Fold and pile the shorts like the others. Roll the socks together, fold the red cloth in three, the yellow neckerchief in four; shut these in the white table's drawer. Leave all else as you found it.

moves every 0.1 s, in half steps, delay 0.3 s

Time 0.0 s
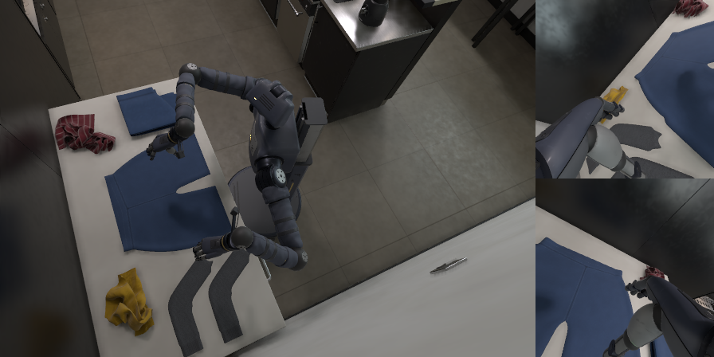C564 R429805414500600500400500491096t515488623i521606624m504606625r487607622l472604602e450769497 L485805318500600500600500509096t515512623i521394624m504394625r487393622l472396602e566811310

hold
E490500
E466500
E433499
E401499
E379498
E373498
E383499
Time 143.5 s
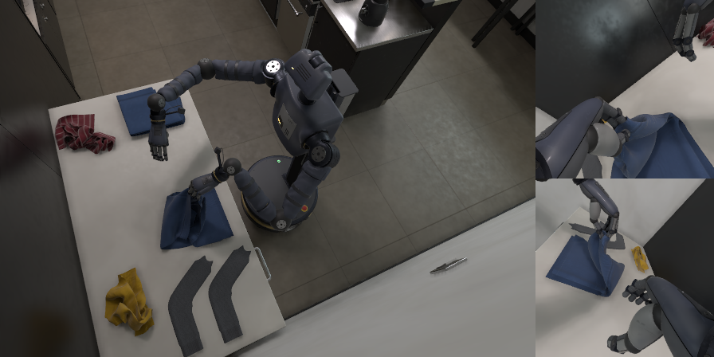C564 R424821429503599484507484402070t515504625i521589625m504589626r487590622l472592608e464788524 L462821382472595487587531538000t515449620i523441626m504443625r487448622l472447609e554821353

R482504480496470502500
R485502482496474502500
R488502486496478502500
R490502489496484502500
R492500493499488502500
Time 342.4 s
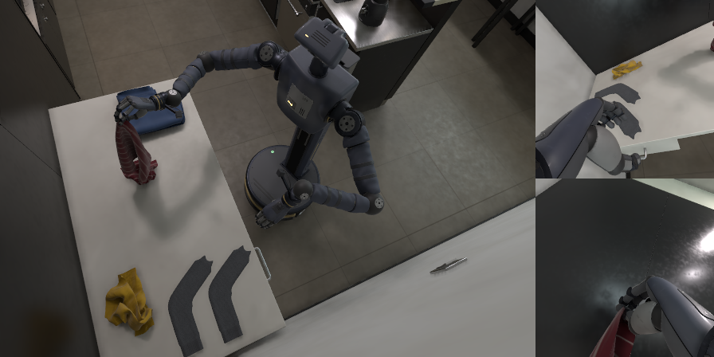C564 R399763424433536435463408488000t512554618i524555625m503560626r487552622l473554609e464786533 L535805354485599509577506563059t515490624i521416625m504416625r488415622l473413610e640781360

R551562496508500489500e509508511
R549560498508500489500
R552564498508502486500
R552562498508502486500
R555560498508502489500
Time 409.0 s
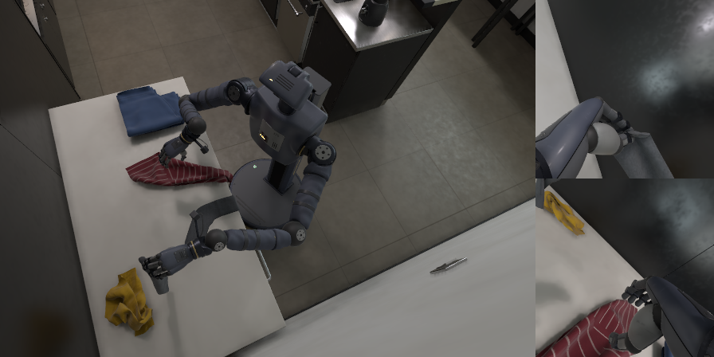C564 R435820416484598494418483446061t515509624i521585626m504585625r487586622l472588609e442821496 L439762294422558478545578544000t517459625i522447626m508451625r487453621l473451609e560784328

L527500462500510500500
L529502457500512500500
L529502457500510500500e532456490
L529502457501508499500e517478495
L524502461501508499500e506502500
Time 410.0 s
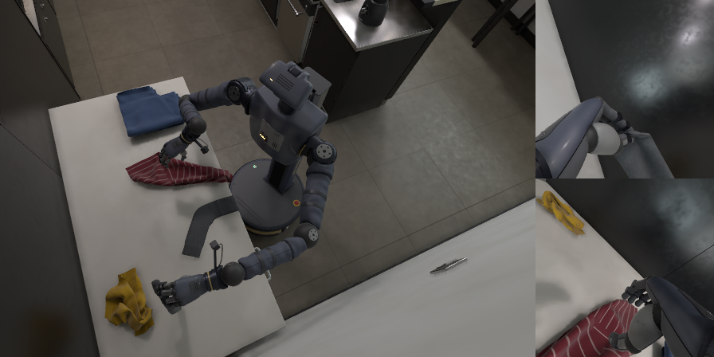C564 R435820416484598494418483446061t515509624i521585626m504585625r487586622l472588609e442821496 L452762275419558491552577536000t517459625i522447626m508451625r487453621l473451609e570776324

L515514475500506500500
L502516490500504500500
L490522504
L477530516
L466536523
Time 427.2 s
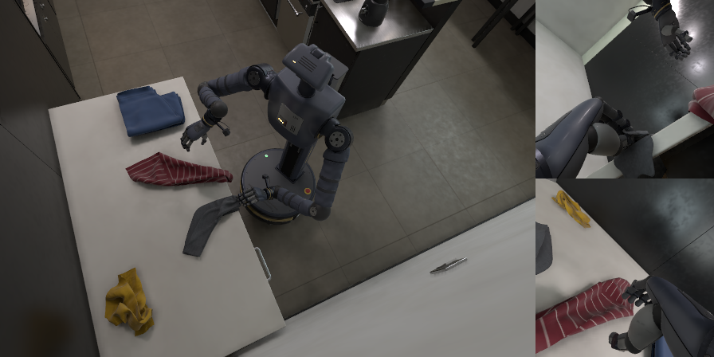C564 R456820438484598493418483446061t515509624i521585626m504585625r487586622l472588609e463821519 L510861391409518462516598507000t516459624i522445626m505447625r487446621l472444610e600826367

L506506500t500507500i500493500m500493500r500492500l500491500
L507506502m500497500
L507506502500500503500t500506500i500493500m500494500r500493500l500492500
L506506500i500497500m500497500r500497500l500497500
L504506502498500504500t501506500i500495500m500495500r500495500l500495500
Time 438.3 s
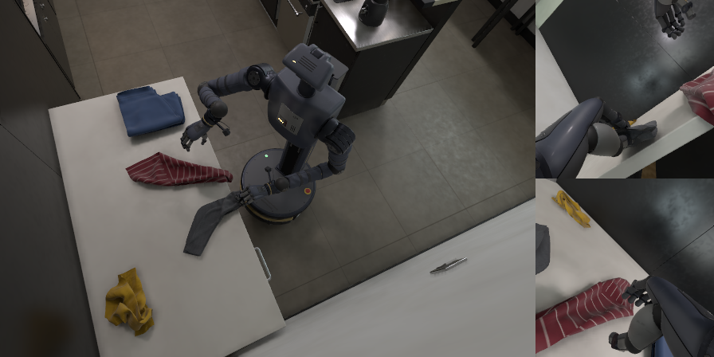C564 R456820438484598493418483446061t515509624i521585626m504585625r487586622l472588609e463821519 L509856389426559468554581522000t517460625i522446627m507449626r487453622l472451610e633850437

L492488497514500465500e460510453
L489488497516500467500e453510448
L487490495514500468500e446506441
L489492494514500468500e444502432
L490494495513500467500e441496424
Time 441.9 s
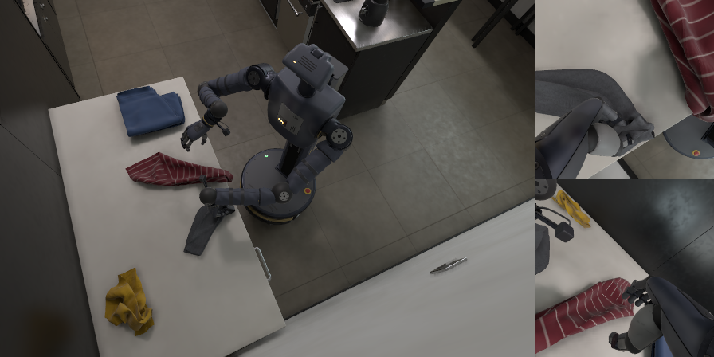C564 R456820439484599493418483446061t515509624i521585626m504585625r487586622l472588609e463821519 L493858382567569528564428528000t516460625i522447627m504449626r487452622l472450609e558809375

L500498500487500531500t499505500i499497498m500495500r500497500l500496500
L500498500487500531500t499510499i499492498m500488499r500491500l500491500
L500498500487500531500t500504500i500498500m500492500r500496500l500497500
L499498499487500531500t500506500i501494501m500488500r500492500l500493500
L499500499487500531500t501504500i501495501m500491500r500494500l500494500
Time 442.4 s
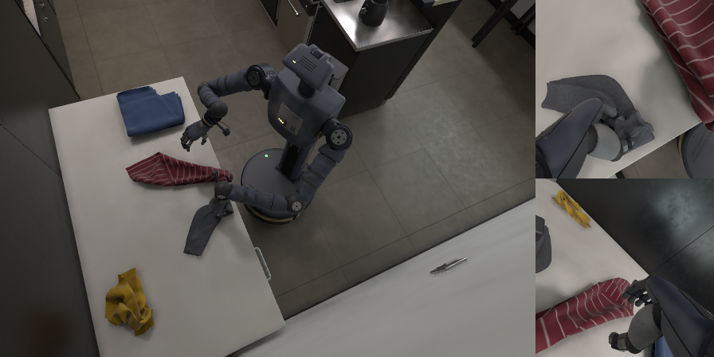C564 R456820438484598493418483446061t515509624i521585626m504585625r487586622l472588609e463821519 L492858382545587519580451534010t515465624i521440625m504441625r487442622l473439610e569813369

L500502500487500533500t500506500i500494500m501491500r500493500l500494500
L500502500487500533500i500496500m501494500l500496500
L501500501487500531500t500505500i500496500m500498501r500496500l500496500
L503500500487500531500t500505500i500495500r500495500l500495500
L504500502486500532500m499502501
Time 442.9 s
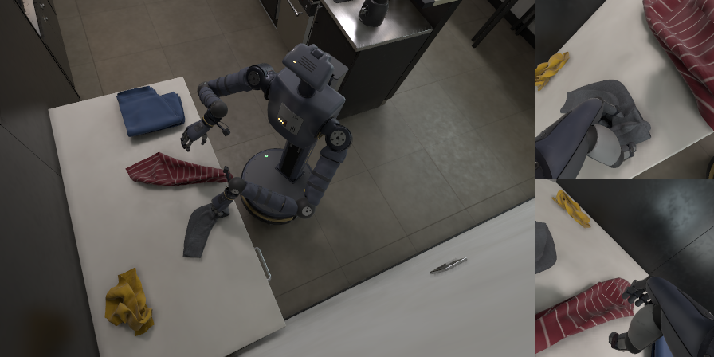C564 R456820438484599493418483446061t515509624i521585626m504585625r487586622l472588609e463821519 L491858381518598507590481538029t515473624i521433625m504427624r487432622l473430610e582819366

L504500502486500532500t500504500i500496500m500499500r500496500l500496500
L504498502487500531500m500499500
L504498502487500531500i500498500
L503498500492500521500
L501500501
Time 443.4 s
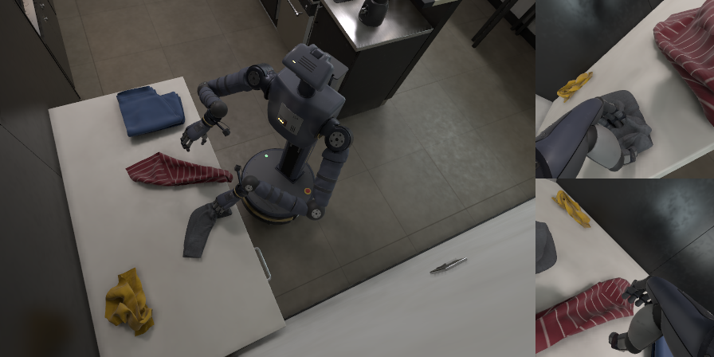C564 R456820438484598493418483446061t515509624i521585626m504585625r487586622l472588609e463821519 L490858381489599495591513539039t515480624i521426625m504425625r487425622l473424610e594825367

hold
hold
hold
hold
hold
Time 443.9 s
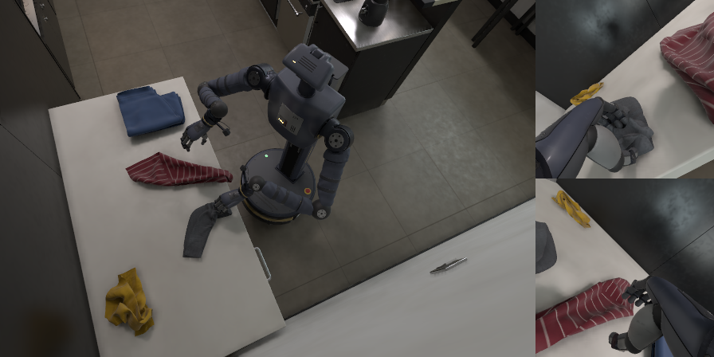C564 R456820438484598493418483446061t515509624i521585626m504585625r487586622l472588609e463821519 L490858381474596489588528537042t515481624i521424625m504424625r487424622l473422610e601829369

hold
L494500497500500497500t500503500i500498500m500497500r500497500l500497500
L490498495503500494500t500505500i500496500m500496500r500496500l500495500
L492496497503500494500t500505500i500495500m500495500r500495500l500495500
L494498500502500496500
L497498500t500504500i500496500m500496500r500496500l500497500
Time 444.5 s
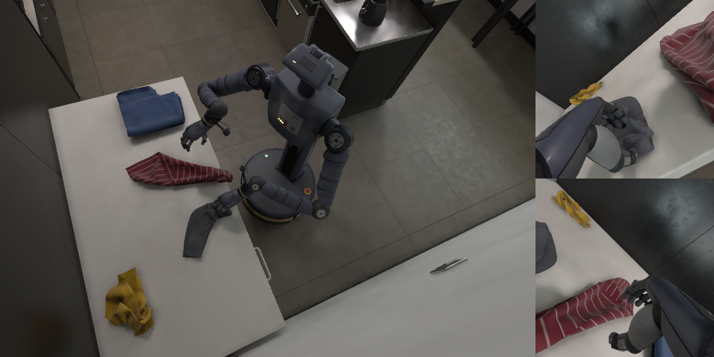C564 R456820438484598493418483446061t515509624i521585626m504585625r487586622l472588609e463821519 L490858381476596489589527538045t515483624i521423625m504423625r487423622l473421610e600828369

L500496500499500501500l500497500e500494494
L507488502494500514500t501503500r500497500
L513482505489500526500t501500500i500501500m500501500r501500500l500501500
L515486508490500522500i500501500m500501500r500501500l500501500
L514492506497500511500t500497500i500503500m500503500r500504500l500502500
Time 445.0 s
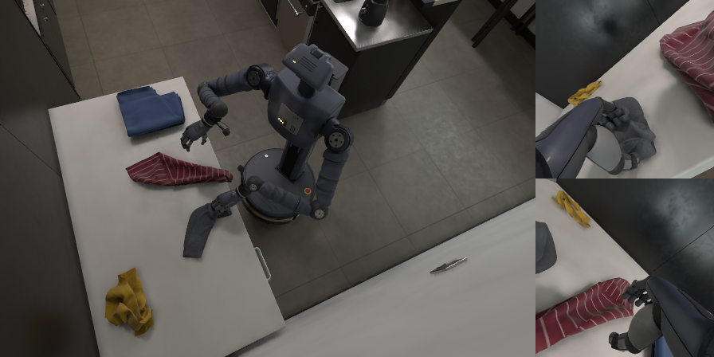C564 R456820438484598493418483446061t515509624i521585626m504585625r487586622l472588609e463821519 L489857380476597489589526538057t514489624i521417625m504417625r487417622l473414610e598827368

L513498505t500491500i500504500m500502500l500503500
L514500506500500497500t500497500i500503500m500503500r500503500l500501500
L517500506500500494500t500492500i500504500r500503500l500504499
L517500506503502494500t501482497i500511499m500507499r500505500l500505499
L513502505505500490500t500499500i500501500m500501500
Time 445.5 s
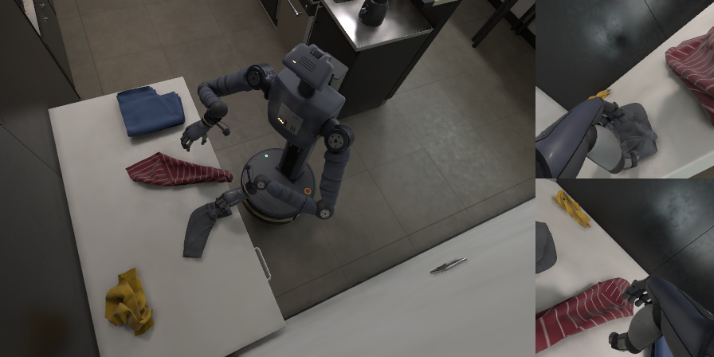C564 R456820438484598493418483446061t515509624i521585626m504585625r487586622l472588609e463821519 L492854382464592485585539536049t515484624i521421625m504419625r487419622l473417610e605830369

L508504503505500487500t501489498i500507499m500505499r500504500l499504500
L506516503508500479500t499507501i500499500m500503500
L503526500513500472500t499504501i500501500r500502500
L499528499514500468500l500501500
L497522500511500471500m500501501
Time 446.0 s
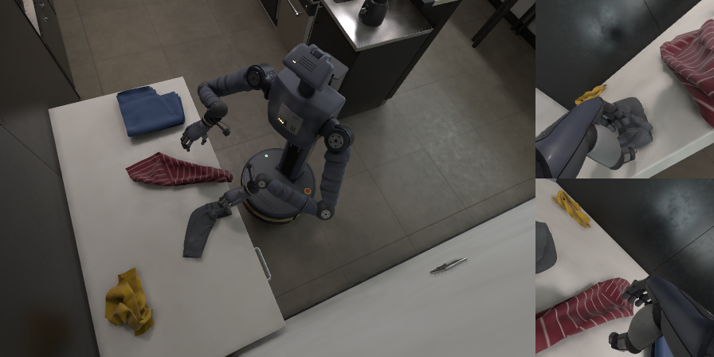C564 R456820438484598493418483446061t515509624i521585626m504585625r487586622l472588609e463821519 L496855383473595488588530537031t516473623i521428625m504425625r487425622l472423609e606829368

L499512501508500482500
hold
hold
L500502500
L501502501
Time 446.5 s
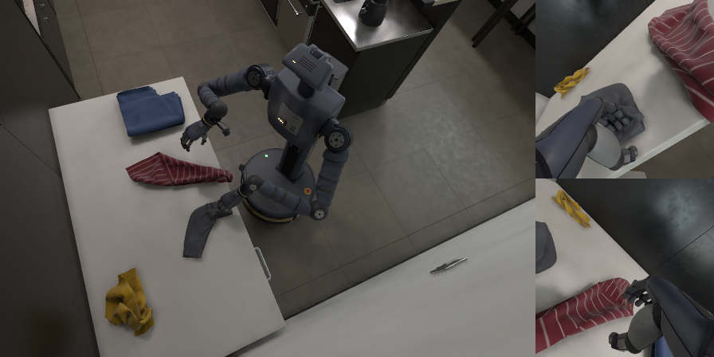C564 R456820438484598493418483446061t515509624i521585626m504585625r487586622l472588609e463821519 L496861384494600498592506539036t515479624i521427625m504427625r488427622l472425609e597826367

L513502505499500501500
L524502508i500500501e523500495
L528504510498500504500e527500497
L525504510497500506500
L519504509497500508500
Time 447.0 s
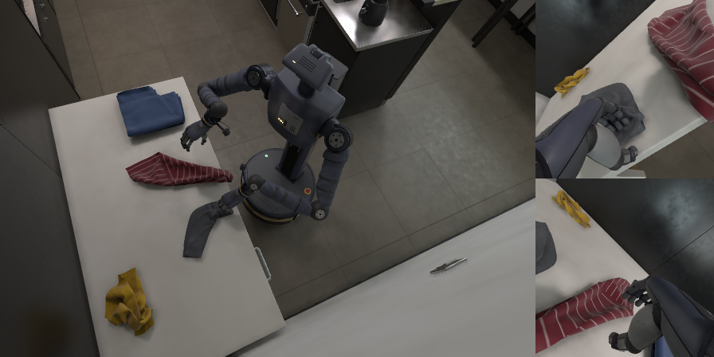C564 R456820438484598493418483446061t515509624i521585626m504585625r487586622l472588609e463821519 L498861384494600497592507539036t515479624i521427625m504427625r488427622l472425609e598826367

L515506508495500513500m500500499
L514508506492500518500i500501499
L515510505490500522500i500500499
L513510505489500529500
L513512505487500533500
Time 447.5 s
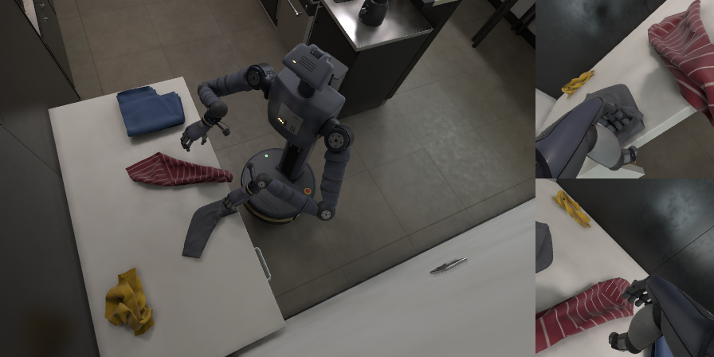C564 R456820438484599493418483446061t515509624i521585626m504585625r487586622l472588609e463821519 L503861387483598492591518538037t515479624i521427626m504427625r488427622l472425609e608828368

L513512505486500535500m500500501
L513512505486500535500
L510512505486500532500i499501500
L510512505487500531500e542522540
L508510503489500529500i500502500e538520544
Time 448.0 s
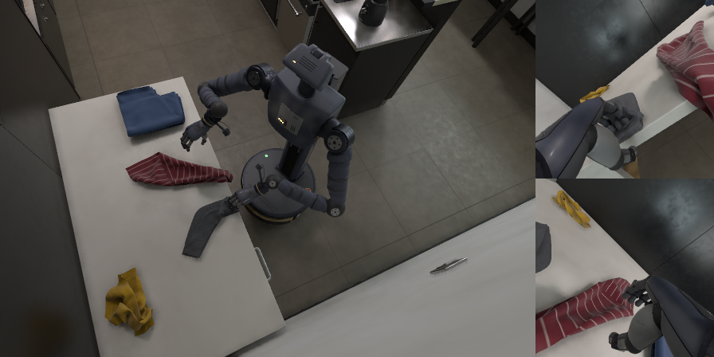C564 R456820438484598493418483446061t515509624i521585626m504585625r487586622l472588609e463821519 L505863387456588481581548534038t515479624i521426625m504426625r488426622l472425609e623834376

L508510503487500528500m499501500e536522551
L508510503487500528500e531524555
L508512503487500528500m500501499e526522555
L508512503487500528500e518518546
L508512503487500528500
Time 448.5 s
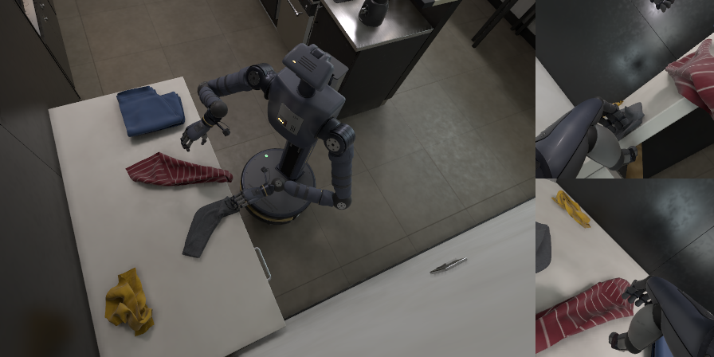C564 R456820438484598493418483446061t515509624i521585626m504585625r487586622l472588609e463821519 L507865388435571472565571528037t515479624i521428625m503427626r487426622l472425609e632840388

L506512503489500529500i500499500
L504510504489500526500
L503504503492502518500
Li500501500
hold
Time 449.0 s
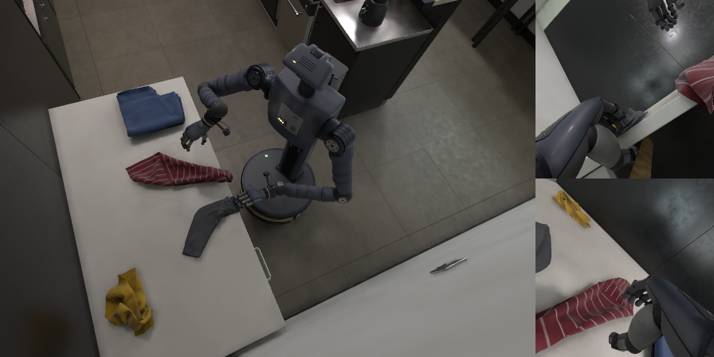C564 R456820438484598493418483446061t515509624i521585626m504585625r487586622l472588609e463821519 L508867388420549465545587519037t515479624i521426625m504427625r487426622l472425609e634843395

hold
hold
L499488499501500499500t500503500i500498500m500497500r500498500l500497500
L497476500502500496500t500505500i500496500m500495501r500496500l500495500
L496476498503500494500i500496500r500496500
L493482495503498492500t500504500i500496500m500497500r500496500l500497500
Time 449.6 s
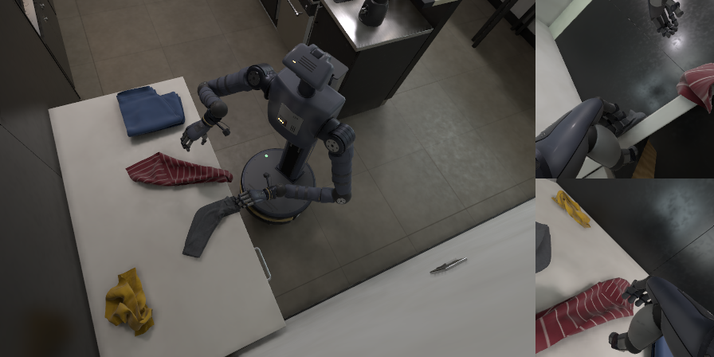C564 R456820438484598493418483446061t515509624i521585626m504585625r487586622l472588609e463821519 L508867389418546466543589518037t515479624i521427625m504427625r487426622l472425609e633843394

L490488495505498485500m500498500r500497500l500498500
L486490494510500478500t500503500i500497500m500497500r500497500l500497500
L482490492511500474500r500497500
L479488492513500472500t501503500i500497500m500497500l500497500
L480490493514500468500t501503500r500497500
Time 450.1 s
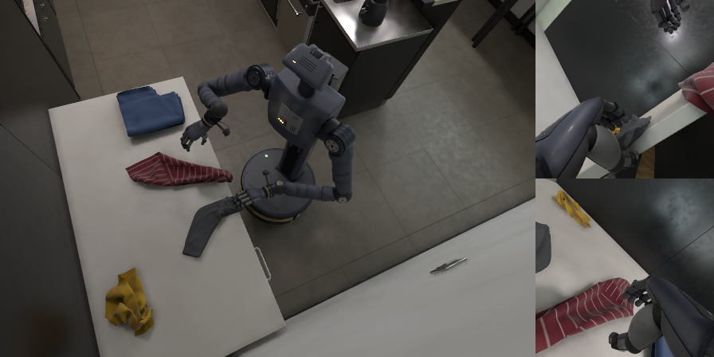C564 R456820438484598493418483446061t515509624i521585626m504585625r487586622l472588609e463821519 L506862388425557468553582522049t514485624i521421625m504421625r487420622l472418609e634844396

L486496494514500465500t500501500i500499500m500499500r500499500l500499500
L490502495513502467500l500501500
L492508497513502469500t500498500i500502500m500502500r500503500l500503500
L493512498513500472500t500493500i500503500r500506500l500506500
L494516500511500474500t500497500m500503500r500502500l500503500
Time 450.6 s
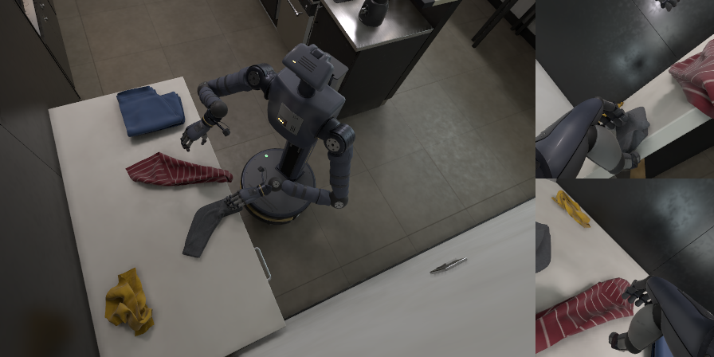C564 R456820438484598493418483446061t515509624i521585626m504585625r487586622l472588609e463821519 L502861386442577475571563530055t515488624i521418625m504418625r487417622l472416609e628841387

L499514501t500493500i500504500r500505500l500505500
L504506502500500500500t501483497i500510499m500506499r500505500l500504500
L508504503497500511500t500499500i500501500m500501500r500504500l500503500
L510504505495500513500t501490498i500508499m500506499r500505500l500504500
L508506503494498514500t500496500i500505500r500505500l500504500
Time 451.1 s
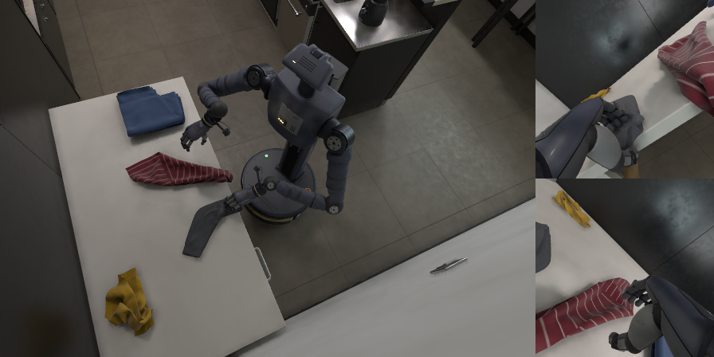C564 R456820438484598493418483446061t515509624i521585626m504585625r487586622l472588609e463821519 L502864386457589482582547534040t515478624i521423625m504422625r487424622l472423609e620837379

L507506502495500515500t500493499i500506499l500504500
L508504503494500517500t500495499i500505499m500504500r500504500l500504500
L510504502494500517500t500499500i500503500r500504500
L510506505494500517500i500502500l500503500e524512532
L508506503492500518500t500499500i500503500m500503500r500503500l500502500e524512535
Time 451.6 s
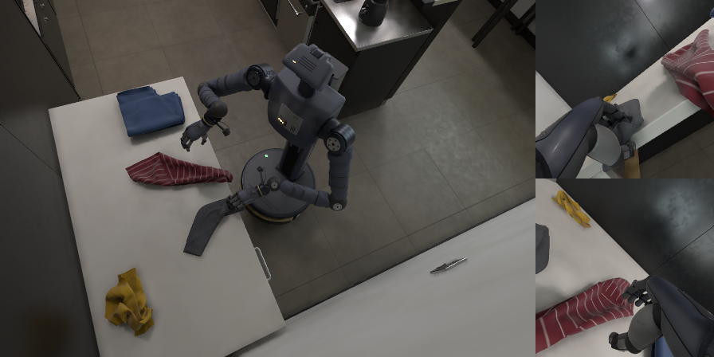C564 R456820438484598493418483446061t515509624i521585626m504585625r487586622l472588609e463821519 L503865387447582478576557532028t515471623i521429625m504427625r487429622l472428609e625839384

L510504505491500519500t499504501i500501500m500502500r500500499l500499500
L510504505492500521500t500499500i500502500m500501500r500502499l500501500
L510504505492500524500t501485496i499508498m500504499
L511504503490500525500t500499501i500504500m500504500r500503500l500503500
L511506503489500524500m500504501
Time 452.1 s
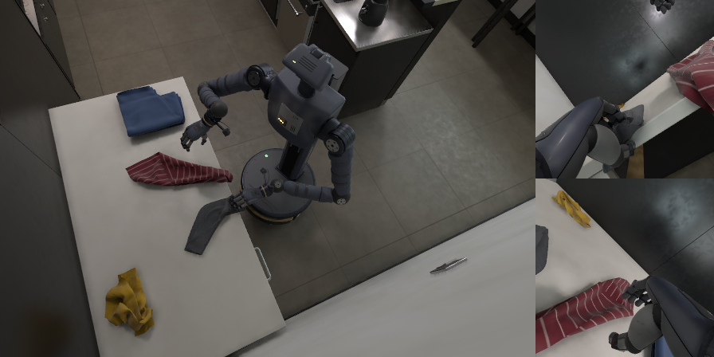C564 R456820438484598493418483446061t515509624i521585626m504585625r487586622l472588609e463821519 L505865387435570472565571527025t515471623i521431625m504430625r487433622l473431609e632843393

L510506505489500524500i500501501m500504501
L506504503494500517500t500494498i500503499m500502499r500503500l500503500
Lt500501500i500502500m500502499r500501500l500501500
hold
Lm501502500r500499500l500499500
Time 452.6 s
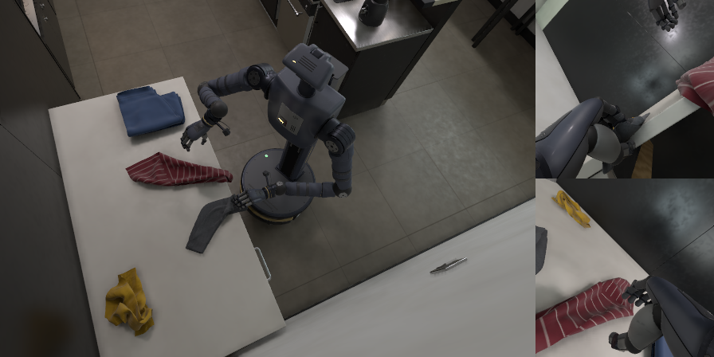C564 R456820438484598493418483446061t515509624i521585626m504585625r487586622l472588609e463821519 L507865388421551466547586520018t515468624i521435625m504435626r487436621l473434609e635845402

hold
L500500500
L500500500499500501500t500503500i500498500m500499500r500497500l500497500
L501498501497500506500
L501496501495500510500t500505500i500495500m500496500r500495500l500495500
L501496501497500511500m500496500
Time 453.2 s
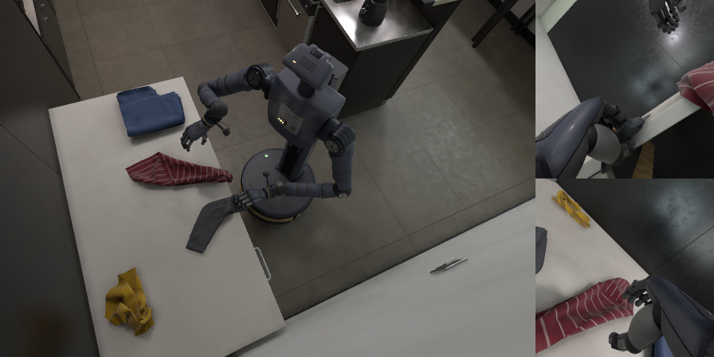C564 R456820438484598493418483446061t515509624i521585626m504585625r487586622l472588609e463821519 L507865388421551467547586520019t515470624i521436625m505436625r487436621l473434609e635845402

L504496502497500511500t500505500i500495500m500495500r500495500l500495500
L504498502495500510500i500497500r500497500
L506498503495500510500t500505500i500496500m500495500r500496500l500495500
L507500502495500510500r500497500
L508500503497500508500t500505500i500495500m500495500r500495500l500495500
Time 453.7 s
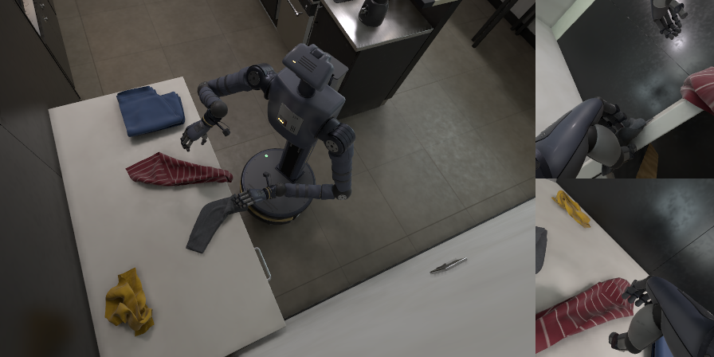C564 R456820438484598494418483446061t515509624i521585626m504585625r487586622l472588609e463821519 L508864389417544465540590517030t515475624i521430625m504431625r487430622l473428609e634845400

L511502503497500508500
L518504508497500508500t500505500i500495500m500495500r500495500l500495500
L524506511497500508500
L526508511497500508500t500505500i500495500m500495500r500495500l500496500
L528508513497500508500
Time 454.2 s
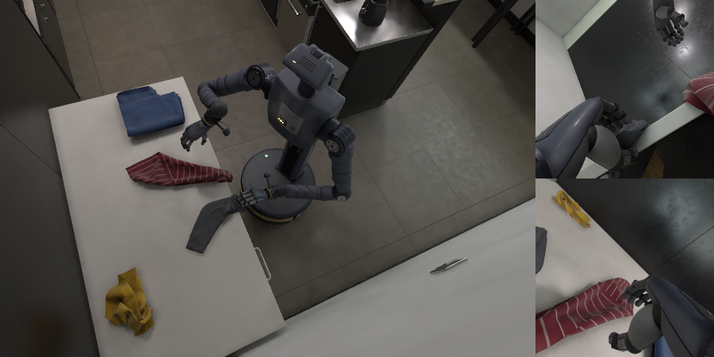C564 R456820438484598493418483446061t515509624i521585626m504585625r487586622l472588609e463821519 L510864389414535463532594514043t515482624i521424625m504424625r487424622l473421609e634844398

L526508511497500508500t500505500i500495500m500496500r500495500l500495500
L521508508495500507500m500497500l500497500
L514510506495500507500t500506500i500495500m500495500r500495500l500498500
L507510502497500508500i500497500
L501512501497500508500t501505500i500495500m500495500r500495500l500495499
